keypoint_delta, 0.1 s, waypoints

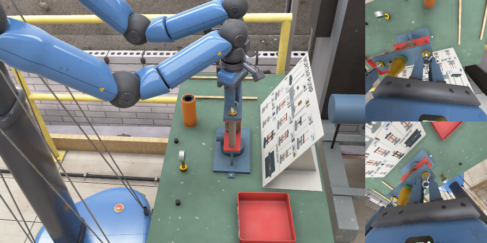R 94 735 862, 0 100 0, -58 0 -81, 18. L 115 735 1020, 0 100 0, 53 0 85, 19. Base. Camera 1048, -5 68 73, 100 8 0

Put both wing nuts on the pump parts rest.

R498488499495501492505501506 L497488501496500492505500506 B500500500
